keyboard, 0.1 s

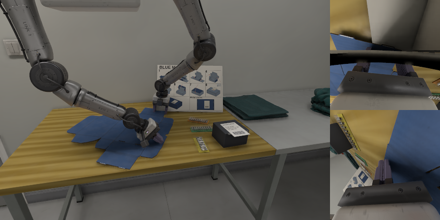R -27 462 723, 68 71 16, -70 70 -14, 0. L -32 460 1049, -9 99 10, 97 11 -20, 62. Base. Camera 480, 0 40 92, 100 1 0

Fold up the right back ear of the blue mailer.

R> z5 L> x27
